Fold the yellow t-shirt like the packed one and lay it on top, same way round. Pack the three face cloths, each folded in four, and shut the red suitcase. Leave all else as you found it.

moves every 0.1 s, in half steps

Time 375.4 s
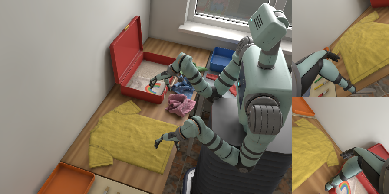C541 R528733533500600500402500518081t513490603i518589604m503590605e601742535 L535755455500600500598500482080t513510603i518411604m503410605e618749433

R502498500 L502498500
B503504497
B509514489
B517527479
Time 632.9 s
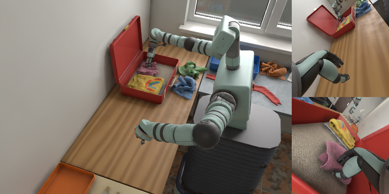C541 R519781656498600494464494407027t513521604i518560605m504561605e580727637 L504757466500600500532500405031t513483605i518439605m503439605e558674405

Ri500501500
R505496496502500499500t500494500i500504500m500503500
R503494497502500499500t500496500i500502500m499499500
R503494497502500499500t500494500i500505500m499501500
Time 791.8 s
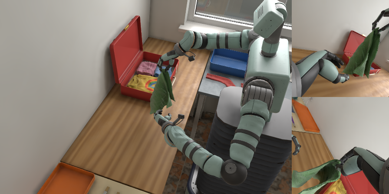C541 R531703532490600500401490495000t515538602i513552605m503547605e583696594 L533740495534538586593500464030t512482604i518440605m503440606e588711395

hold
hold
hold
hold
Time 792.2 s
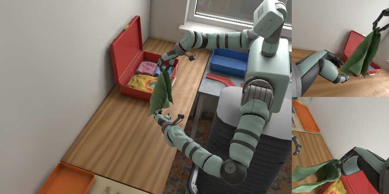C541 R531702532490600500401490495000t515538602i513552605m503547605e584696595 L532740495534538586593500463030t512482604i518440605m503440606e587711395

hold
hold
hold
hold
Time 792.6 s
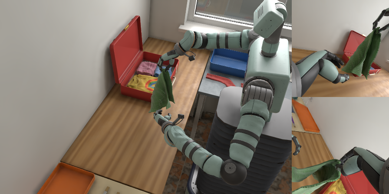C541 R531702532490600500401490495000t515538602i513552605m503547605e584696595 L532740495534538586593500464030t512482604i518440605m503440606e587711395

hold
hold
hold
hold
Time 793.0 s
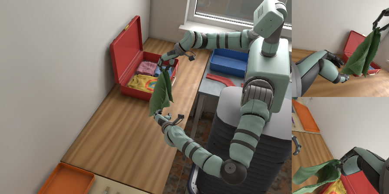C541 R531702532490600500401490495000t515538602i513552605m503547605e584696595 L532740495534538586593500464030t512482604i518440605m503440606e587711395

hold
hold
hold
hold
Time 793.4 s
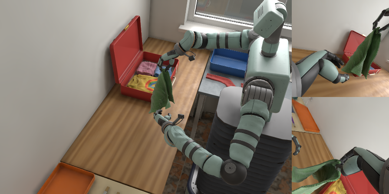C541 R531702532490600500401490495000t515538602i513552605m503547605e584696595 L532740495534538586593500464030t512482604i518440605m503440606e587711395

hold
hold
hold
hold
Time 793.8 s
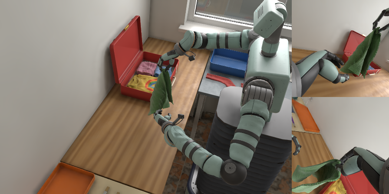C541 R531702532490600500401490495000t515538602i513552605m503547605e584696595 L532740495534538586593500464030t512482604i518440605m503440606e587711395

hold
hold
hold
hold
